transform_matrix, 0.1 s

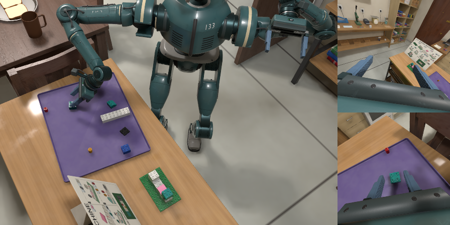R 357 -483 60, 18 -66 -73, -97 -26 -1, 52. L 327 312 466, 93 -5 -36, -4 -100 2, 110. Base. Camera 1192 -32 1264, -57 -2 -82, -12 99 6
right matrix: 0.182 -0.966 0.182 0.357 -0.708 -0.257 -0.657 -0.483 0.682 -0.010 -0.731 0.060; gripper: 0.052
left matrix: 0.362 -0.042 0.931 0.327 0.001 -0.999 -0.046 0.312 0.932 0.018 -0.361 0.466; gripper: 0.110
base: 0.000 0.000 0.000

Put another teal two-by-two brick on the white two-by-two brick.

right matrix: 0.187 -0.966 0.176 0.360 -0.707 -0.257 -0.659 -0.488 0.682 -0.001 -0.731 0.046
left matrix: 0.362 -0.042 0.931 0.327 0.001 -0.999 -0.045 0.312 0.932 0.018 -0.361 0.466
